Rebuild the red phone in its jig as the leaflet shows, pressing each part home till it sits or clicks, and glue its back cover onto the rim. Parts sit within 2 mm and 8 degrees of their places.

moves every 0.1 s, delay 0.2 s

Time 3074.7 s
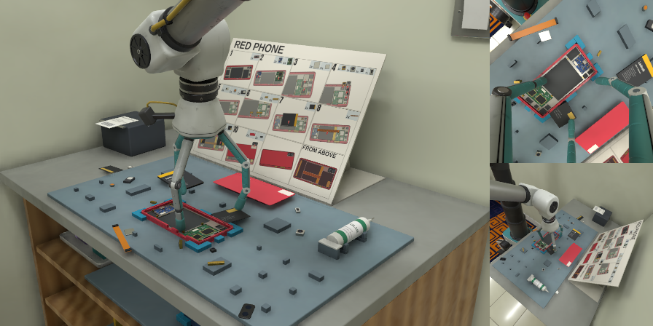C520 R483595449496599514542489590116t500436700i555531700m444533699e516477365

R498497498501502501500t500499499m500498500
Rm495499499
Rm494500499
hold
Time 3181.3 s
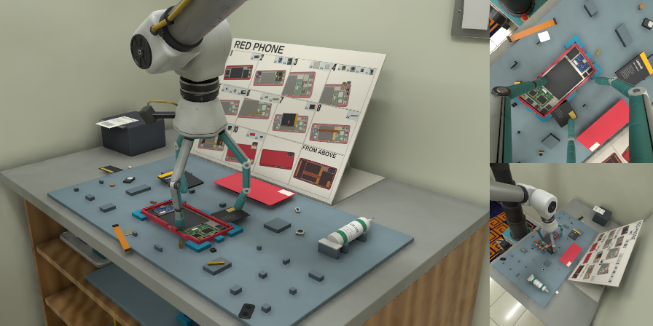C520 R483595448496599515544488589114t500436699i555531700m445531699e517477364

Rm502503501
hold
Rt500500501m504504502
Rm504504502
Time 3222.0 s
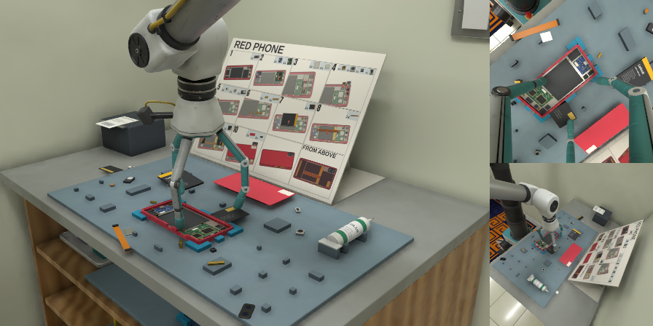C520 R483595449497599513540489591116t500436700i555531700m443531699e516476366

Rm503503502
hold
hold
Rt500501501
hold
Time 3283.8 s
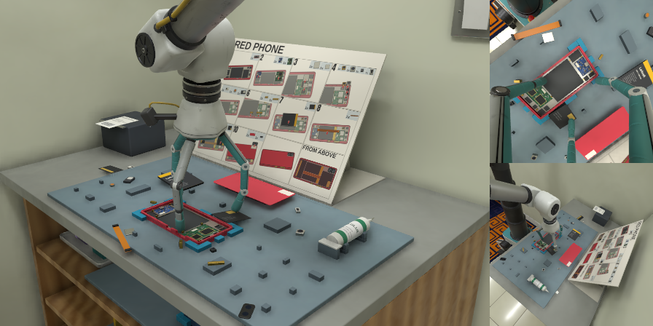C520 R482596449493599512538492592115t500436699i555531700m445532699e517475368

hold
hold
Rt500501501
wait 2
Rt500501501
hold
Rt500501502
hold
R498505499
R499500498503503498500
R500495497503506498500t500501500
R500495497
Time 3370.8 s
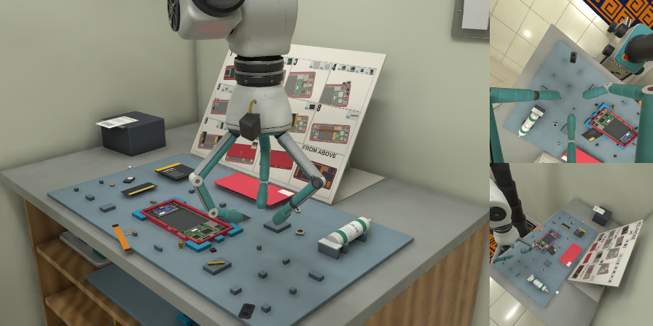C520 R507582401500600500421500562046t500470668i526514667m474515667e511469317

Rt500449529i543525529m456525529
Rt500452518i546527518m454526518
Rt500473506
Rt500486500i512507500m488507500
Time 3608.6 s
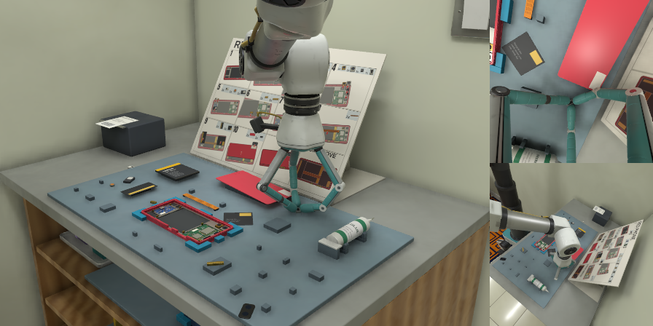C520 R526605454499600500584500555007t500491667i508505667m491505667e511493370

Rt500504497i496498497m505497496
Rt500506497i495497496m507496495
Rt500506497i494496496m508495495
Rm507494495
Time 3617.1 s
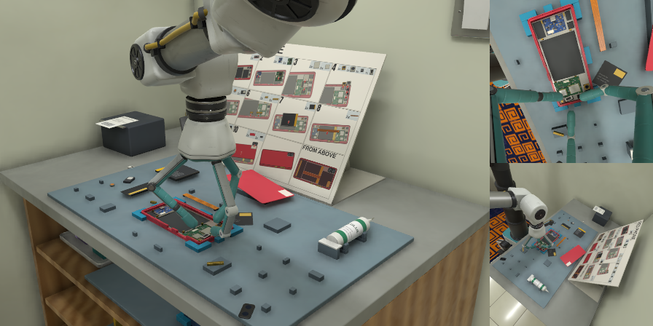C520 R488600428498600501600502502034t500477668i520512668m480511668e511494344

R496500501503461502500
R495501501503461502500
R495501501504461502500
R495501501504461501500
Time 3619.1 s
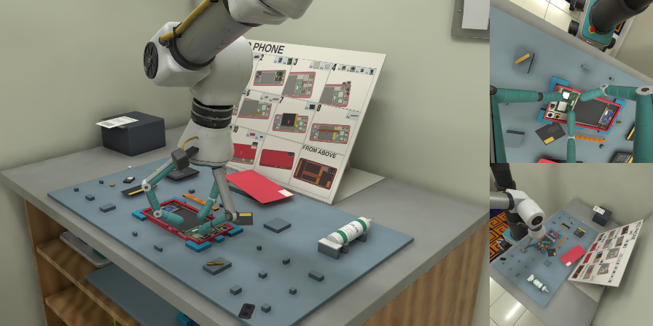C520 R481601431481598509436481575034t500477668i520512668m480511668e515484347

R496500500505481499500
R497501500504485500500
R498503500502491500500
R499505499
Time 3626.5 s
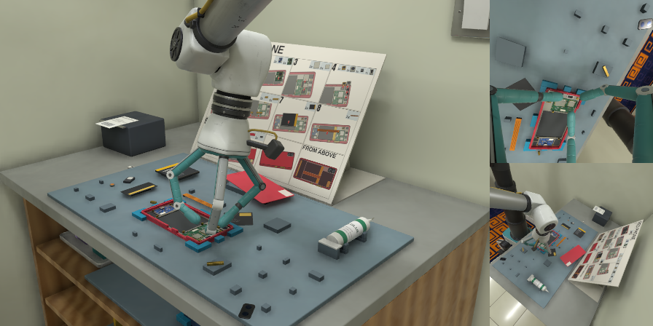C520 R487600427480597486420476445034t500477668i520512668m480511668e517476361

hold
hold
R492502495
R485503490
R482505488
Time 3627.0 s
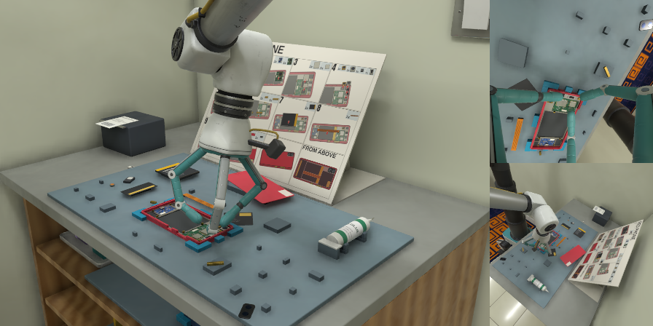C520 R488600427480597486420476445034t500477668i520512668m480511668e517476362

R484505489
R490506493
R494506496
R497506498
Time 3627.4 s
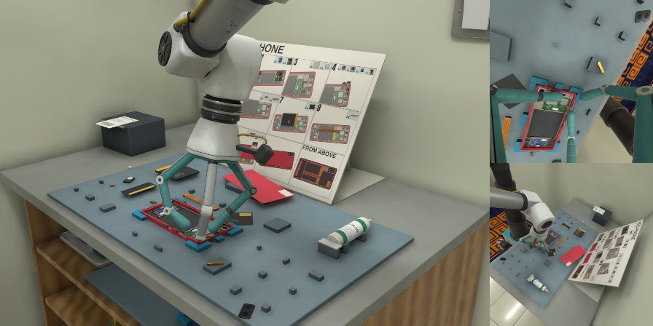C520 R483601424480597486420476445034t500477668i520512668m480511668e517477360

R498506500
hold
hold
R498502499t500498501
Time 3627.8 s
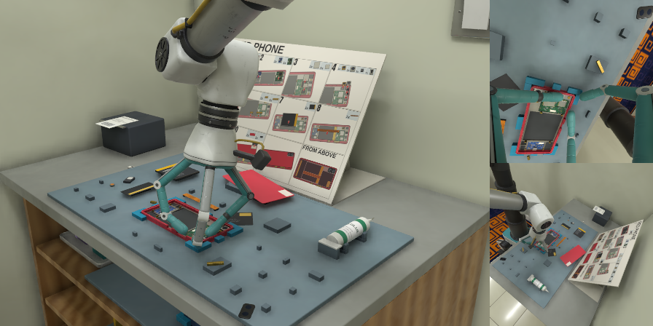C520 R482603423480597486420476445033t500478667i520512668m480511668e517479360

hold
Rt500497502
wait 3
R498495499
R498488500t500497503
R495481507500498500500t500497502
R490479516501495499500t500500499
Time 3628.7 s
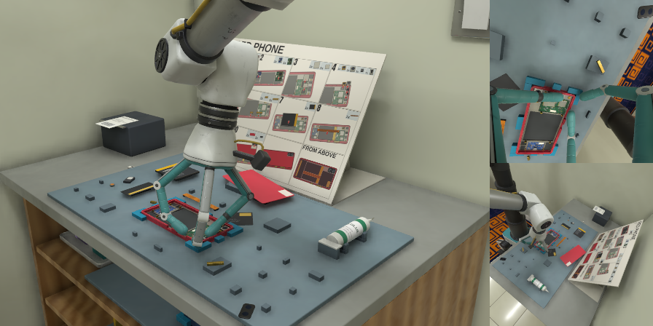C520 R482603423480597487420476445033t500477667i520512668m480511668e517479360

R482482532502491499500t500502499e498495533
R475488545502487498500t500502499e494500548
R470492555503484498500e490502560
R468494558503483498500
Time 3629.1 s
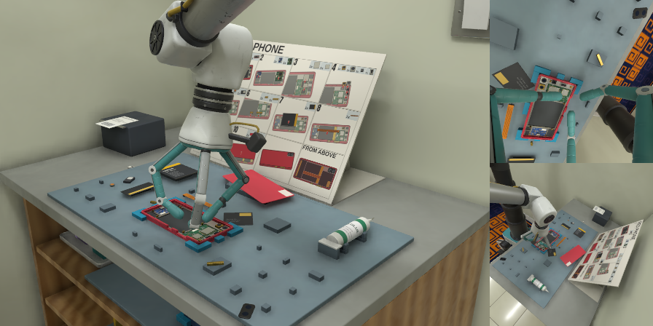C520 R480596428481597487422477441034t500475668i520512668m480511668e517476362

R467494559503483497500
R468493559503483497500
R467493559503483497500
R468493559503483498500
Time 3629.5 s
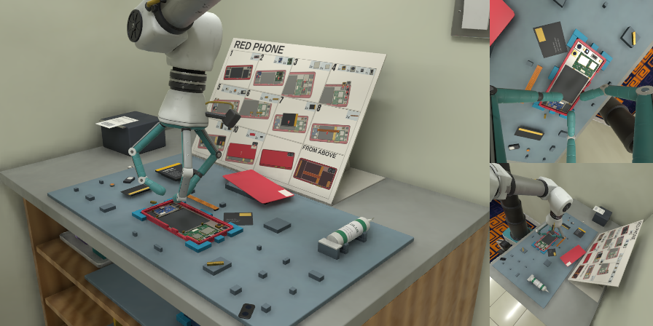C520 R471594446486598487434481427034t500477668i520512668m480511668e513477382

R468494558503483498500e469502556
R469495555503484498500e467501554
R473495549502486497500
R477496540502488498500
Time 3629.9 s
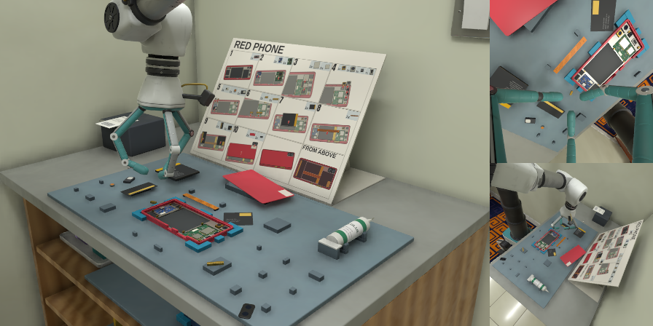C520 R460592466491599487450484415034t500477668i520512668m480511668e504478401

R483497529502492498500
R489498519501494499500
R494499509
R497500504
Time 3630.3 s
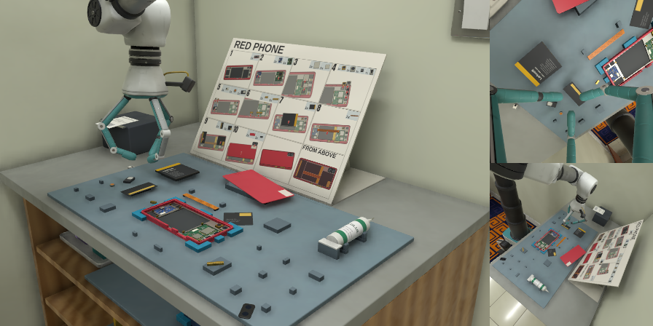C520 R453590481495599488462487408034t500477668i520512668m480511668e495478415

hold
hold
hold
hold
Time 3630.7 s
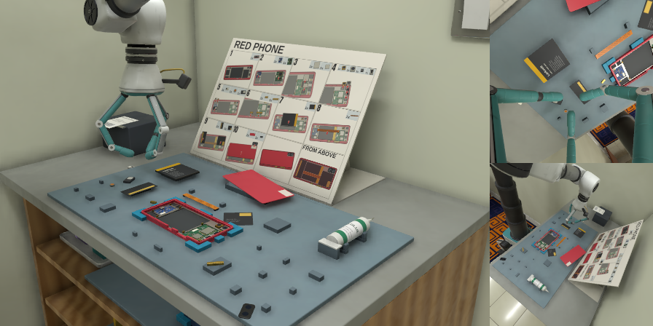C520 R452590483496599488465487407034t500477668i520512668m480511668e493478417

R499500499
Re501503500
hold
R498500499e502507499
Re503508499
Re504510499
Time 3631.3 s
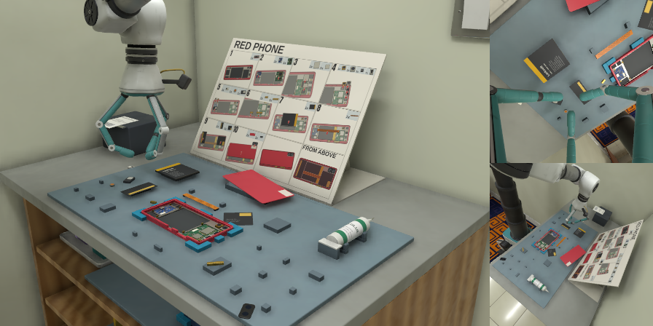C520 R452590483496599488465488407034t500477668i520512668m480511668e493479417

Re504511499
R499499500e505511499
Re505512499
Re505514499
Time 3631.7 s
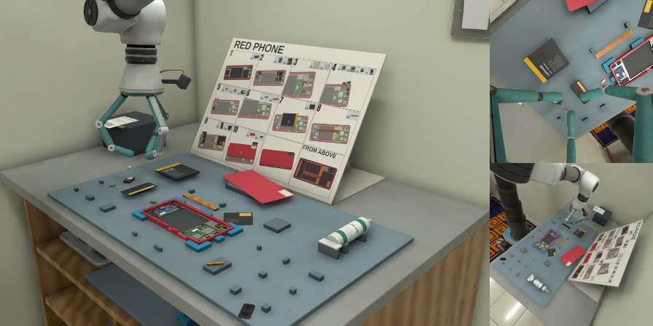C520 R452590483496599489465488407034t500477668i520512668m480511668e495481417

Re505514498
Re505514499
Re505514499
Re505515499
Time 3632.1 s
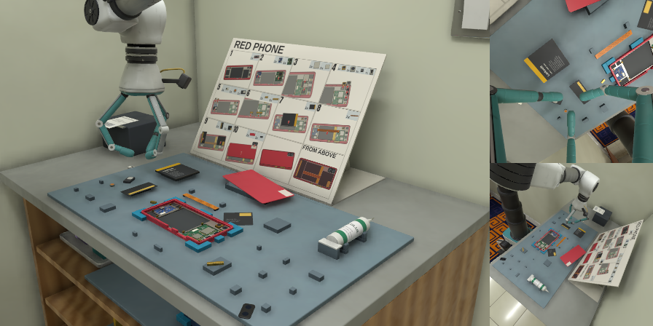C520 R452590483496599488465488407034t500477668i520512668m480511668e497484416

Re505515499
Re505514499
Re505515500
Re505515500
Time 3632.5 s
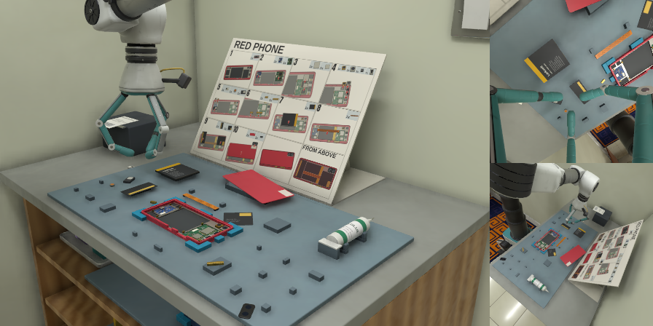C520 R452589483496599489465488407034t500477668i520512668m480511668e498488416

R498501500e505516500
Re505515500
Re505515500
Re505513500
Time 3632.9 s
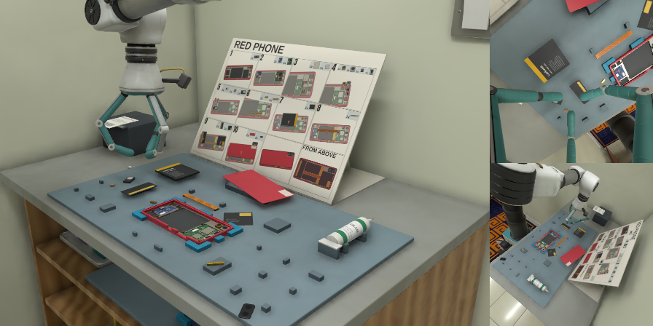C520 R452590483496599489465488407034t500477668i520512668m480511668e500492415

Re504512500
R499501499e503510500
Re502508500
R498502499e502507500
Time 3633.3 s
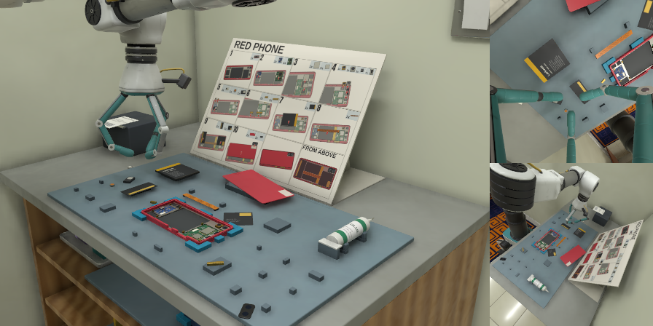C520 R452590483496599489465488407034t500477668i520512668m480511668e502496415

R498502500
hold
hold
hold
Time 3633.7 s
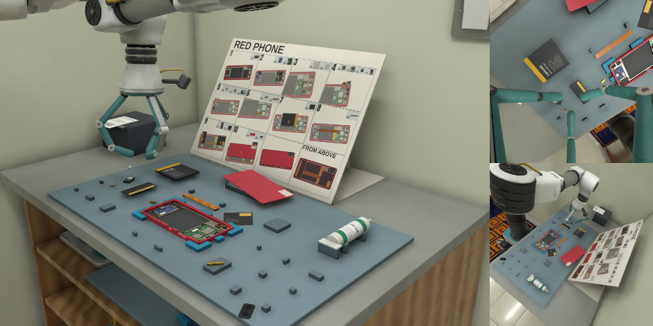C520 R452590483496599488465488407034t500477668i520512668m480511668e503497415

hold
R496504507
R492507516499500500500
R485512531497500501500
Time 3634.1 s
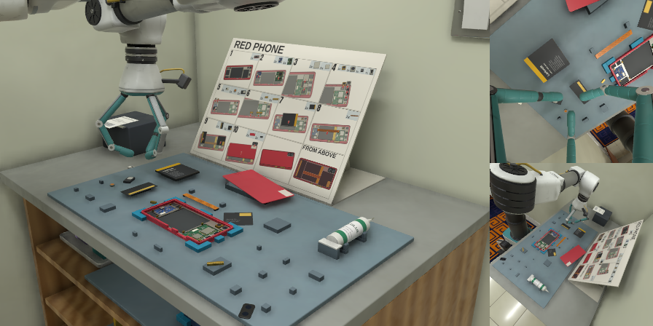C520 R452590483496599488465488407034t500477668i520512668m480511668e502497416

R480516544495500502500
R476520553494500502500
R475521555495500502500e442522551
R476519550496500502500e442520544
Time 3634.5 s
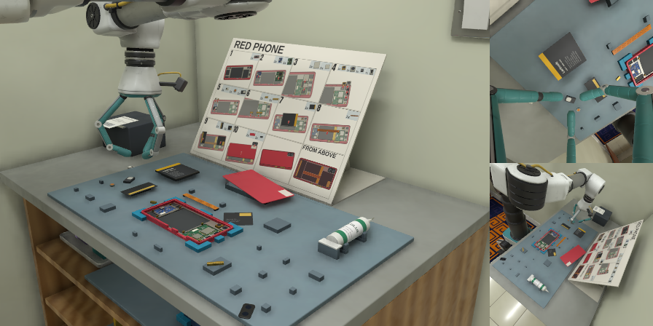C520 R447593493494599484465483408034t500477668i520512668m480511668e496501423

R480515542497500501500
R486511529498500501500
R491508519
R495505510
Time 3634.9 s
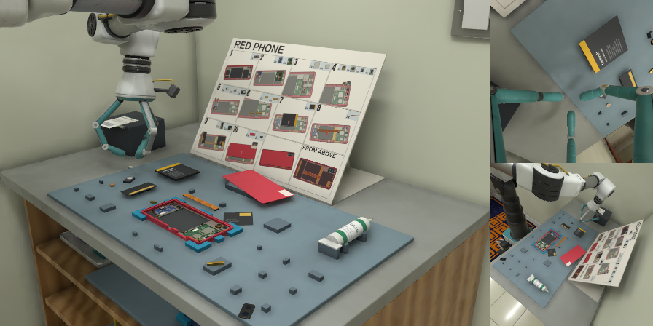C520 R440599510492597478466477409034t500477668i520512668m480511668e477507438

hold
hold
hold
hold
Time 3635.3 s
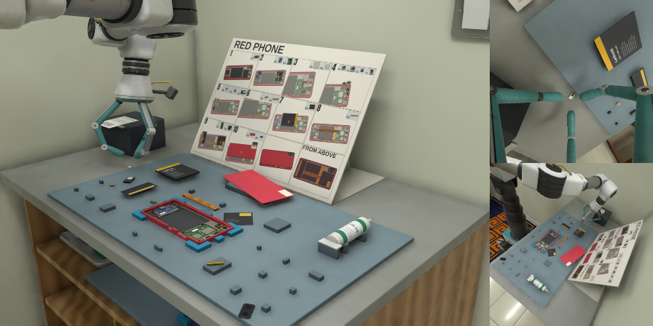C520 R438601513491597478466476409034t500477668i520512668m480511668e470509442

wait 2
R497502494500497500500
R496504488500492500500
R494506480499487500500
R493508476499484500500
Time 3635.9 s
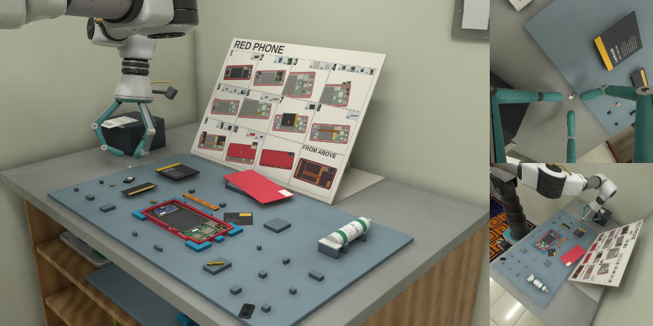C520 R438601513492597478467476409034t500477668i520512668m480511668e470509442

R494507478499486500500
R495506483500489500500
R497505490
R498506495e498502502
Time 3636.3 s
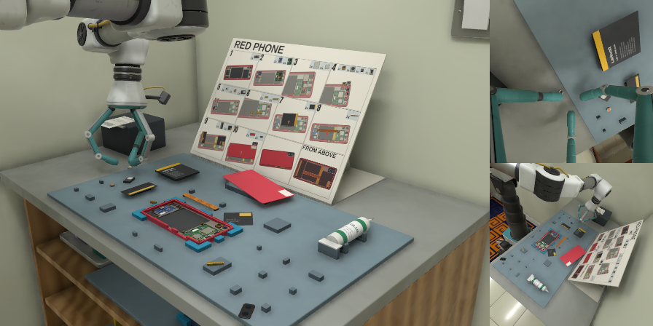C520 R437603506495597476482476405034t500477668i520512668m480511668e474510440

R499507499
R499506500
R499504502
R500502503
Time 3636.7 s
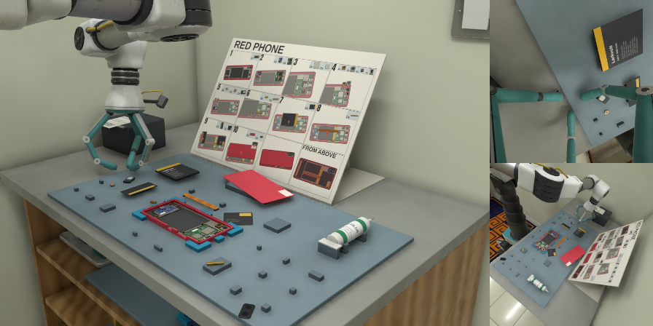C520 R437605504496597476486476404034t500477668i520512668m480511668e475510439

R500502506
R500501507
R500501507t500498501
R500501506
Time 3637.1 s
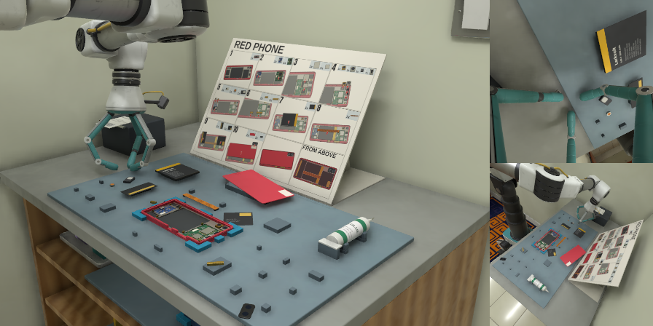C520 R437605506496597476486476404033t500478667i520512668m480511668e474510440

R499501503
R499500500t500498501
hold
Rt500498501
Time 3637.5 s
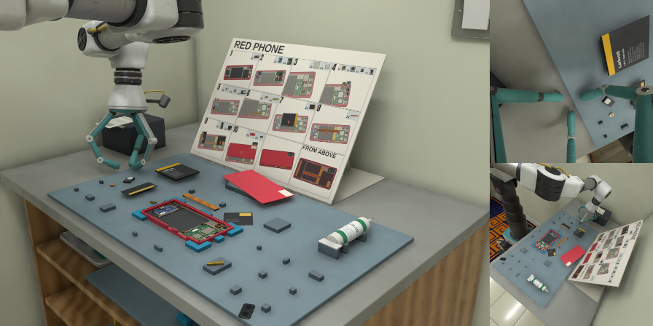C520 R437605508496597476486476404033t500477667i520512668m480511668e472510441

hold
hold
R498493499
R498486499500501499500t500502500i498498500m503499500
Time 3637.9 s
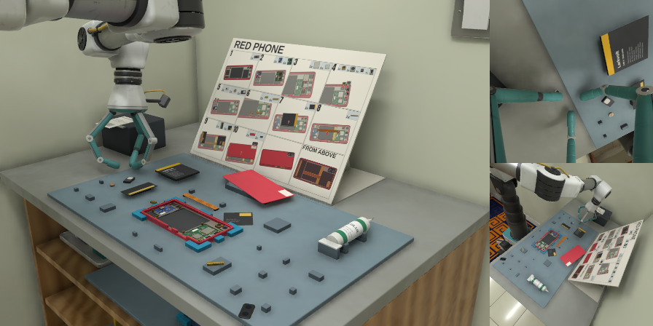C520 R437605507496597476486476404034t500476668i520512668m480511668e473510441

R498479500500505498500t500505500i496497500m505498500
R499479501500512496500t500506500i496497500m505497500
R499486502501522494500t500505500i496498500
R500493502501529493500t500503498i496498498m503498498e500494500
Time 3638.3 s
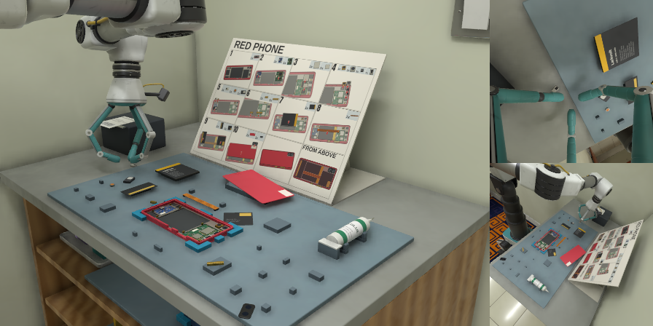C520 R437600507497597477483476404027t500480668i517510668m484510668e473508441

R499498503502534492500t500502500i499500500m501500500e500496500
R500499503502536492500
R499501503502537492500t500500501
R500501503502538492500e500499500
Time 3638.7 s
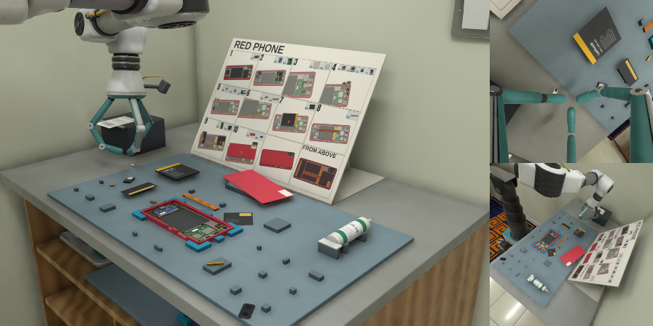C520 R437598509497598479451480415019t500484667i514508667m486508667e474505440

R499501503502538493500
R499500504503538493500
R499500503503538493500
R500500503502538493500e500498500
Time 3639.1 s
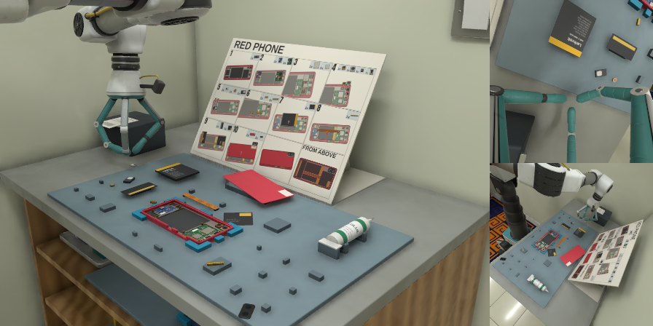C520 R438598510497598483419488443020t500484668i514508667m486508668e475504440

R499500503502538494500
R499500503502537495500
R498501503503537495500
R499501503503538495500e500499500
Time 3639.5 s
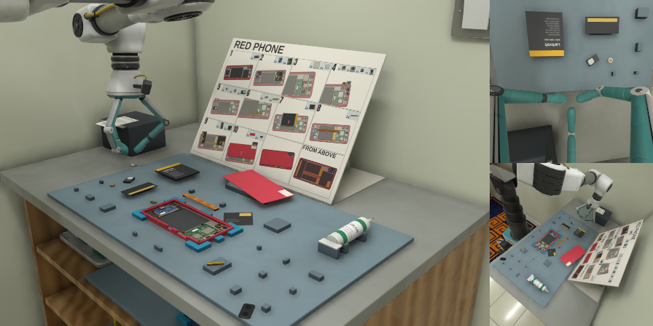C520 R438598512498599486402496483020t500484668i514508667m486508668e476502440

R499501503503538495500
R499500504503538496500
R499500503503538496500
R502500505503539496500m497497500e500499500
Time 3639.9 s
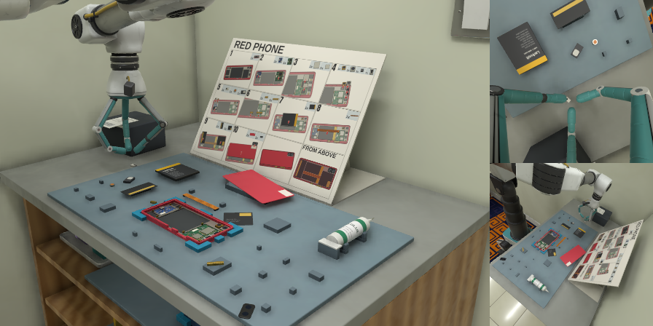C520 R438598513499600490403501526020t500484668i514508667m487509668e477501439

R501501504502539498500e499499501
R499500503502538498500m499500500e499498501
R499500502503538498500
R500501503503538498500
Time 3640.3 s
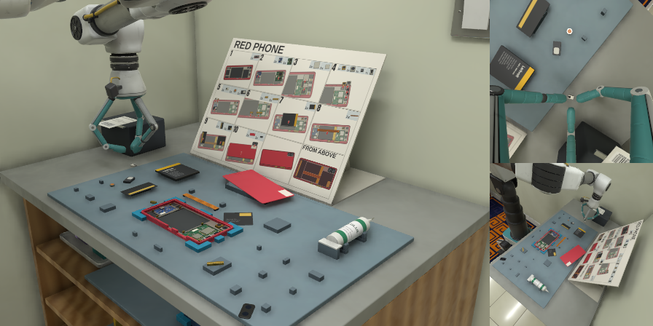C520 R438598515499600494424503565020t500484668i514508668m486508668e477499439

R500501504503538498500
R499500503503536499500
R499502503503532499500e499501501
R499504502502527499500
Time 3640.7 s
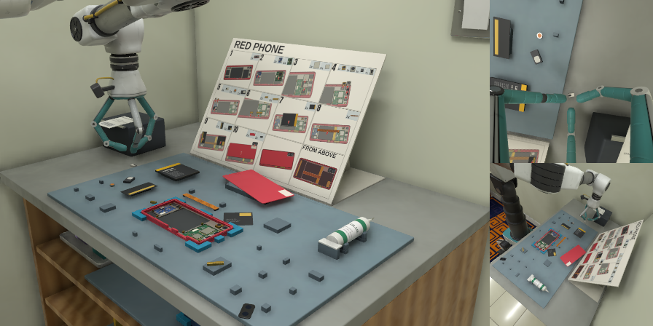C520 R439598516500600497459502591020t500484668i514508667m485508668e478498438

R499507501502518499500
R498510500
R498509499
R499505499500501500500
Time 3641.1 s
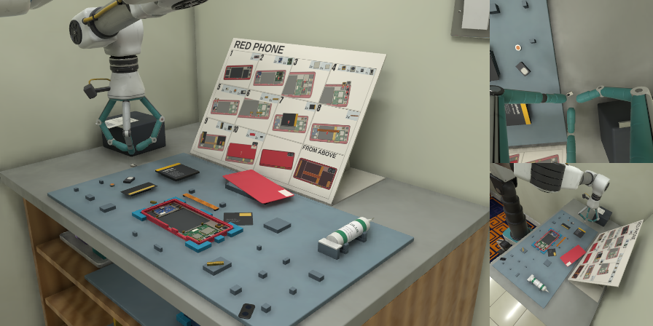C520 R439599517500600500487500599020t500484668i514508668m485508668e478498438

R499502500
hold
hold
hold
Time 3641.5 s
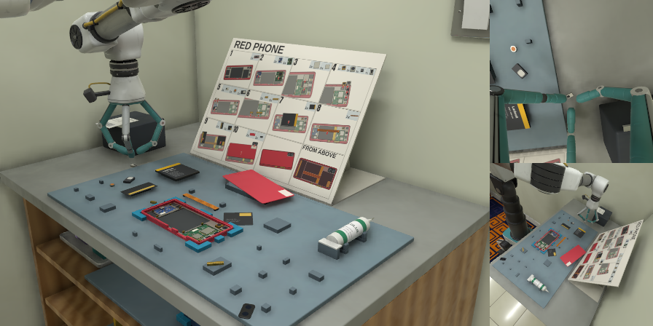C520 R439601517500600500488500599020t500484668i514508668m485508668e478499438

hold
R498506499
R497511498500499500500
R497515498
R498515499
R499513499
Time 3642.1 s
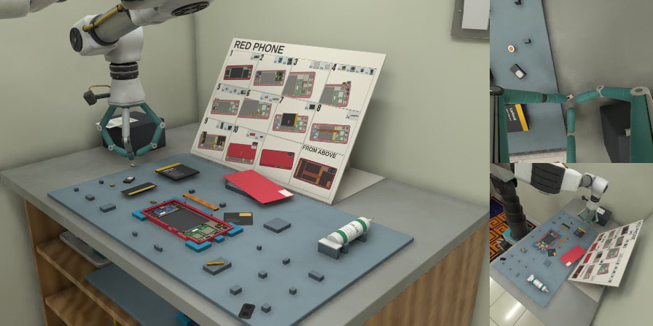C520 R438603517500600500488500599020t500484668i514508668m485508668e478500438

R499511499
hold
hold
hold
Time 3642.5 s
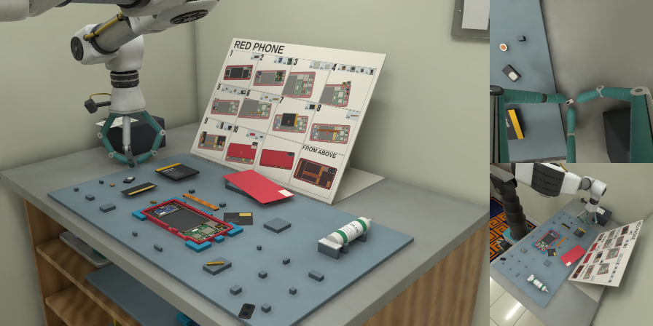C520 R438607517500600500487500599020t500484668i514508668m485508668e477503439

Rt500505500i496497500m505498500
hold
Rt500505500i496497500m505498500
Rt500505500i495498500m504497500
Rt500505500i495498500m504497500
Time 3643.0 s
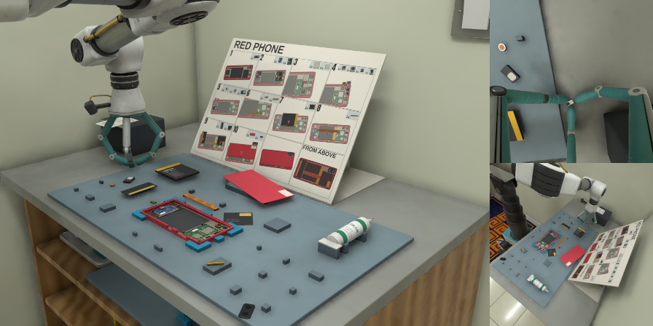C520 R438607517500600500487500599012t500488668i511506668m489507668e477503439

Rt500500499i495498500m500499500
Rt500501499i499499499m502498498
Rt500504498i497498497m505497496
Rt500505498i496498497m506496496
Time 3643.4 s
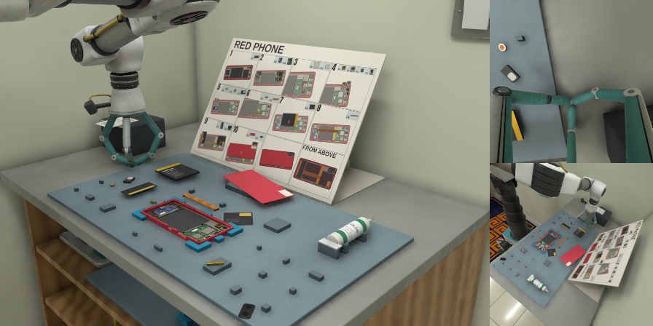C520 R438607517500600500487500599005t500491668i507504668m491505669e477503439

hold
Rm506495496
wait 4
R499502500
hold
hold
Rt500505497i495498497m506494495
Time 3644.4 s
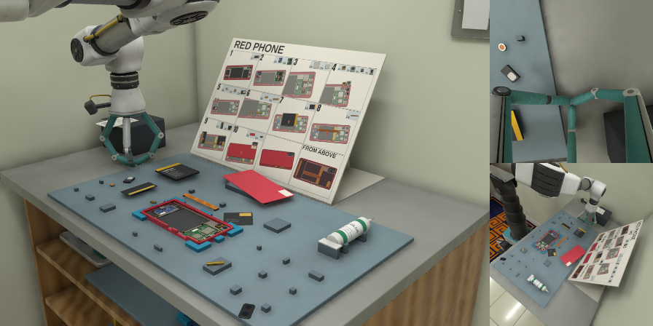C520 R438607517500600500487500599004t500492667i506504667m492506668e477503439

Rt500506497i494497497m507494495
Rt500507496m508493494
Rm508493495
R499501499
R499499499
R499497499
R498495499t500506497i495498498m507494496
R498492499t500505497i496499498m506494496
R498491499
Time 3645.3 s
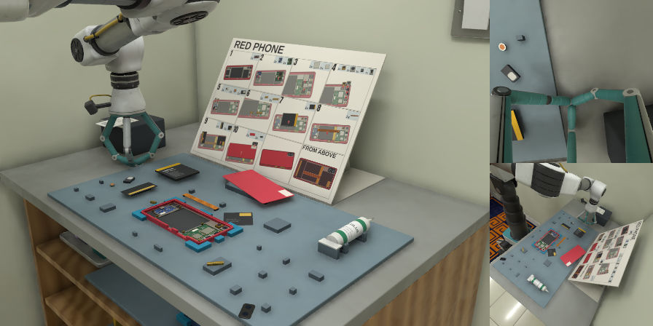C520 R438607517500600500487500599004t500492667i506504667m491506668e477503439

R499491500
R499492500
R499494500
hold
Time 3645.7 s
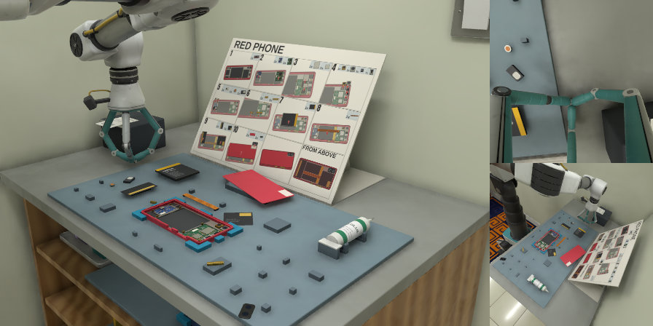C520 R438604517500600500487500599004t500492667i506504667m491506668e478501438

hold
hold
R500495497500497500500
R501491494500492500500e504494498
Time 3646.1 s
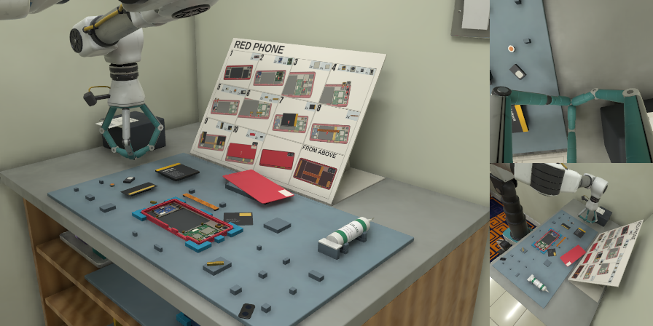C520 R438603517500600500487500599004t500492667i506504667m491506668e478501438

R506491486500483500500
R509495479500473500500
R513499473500465500500
R514500471500462500500
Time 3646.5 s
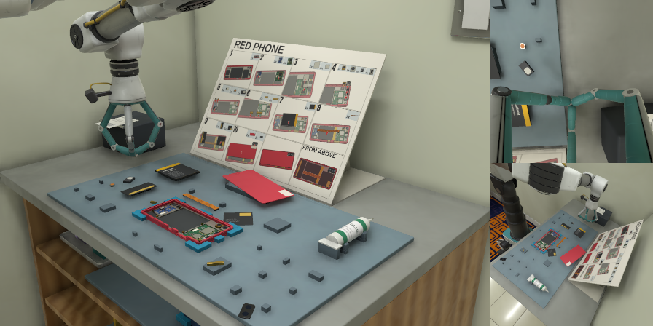C520 R440600514500600500476500597004t500492667i506504667m491506668e480498437

R514501470499461500500i496499498m507493494e524498479
R514501470499460499500t500506497i495499498m508492494e521496481
R515501469499460499500i494498497m508492493e521496480
R515501469499460500500e522498478
